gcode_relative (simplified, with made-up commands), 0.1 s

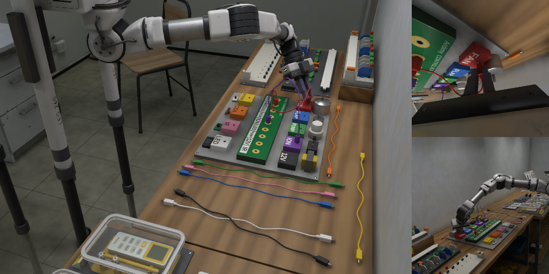R 780 335 62, 48 -41 -77, 64 77 -1, 11. Base. Camera 799 -908 677, -25 80 -55, 95 30 0

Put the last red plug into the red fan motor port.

G91 G1 X0.1 Y-0.2 Z-3.7 A0.0 B0.0 C0.0 S0.0
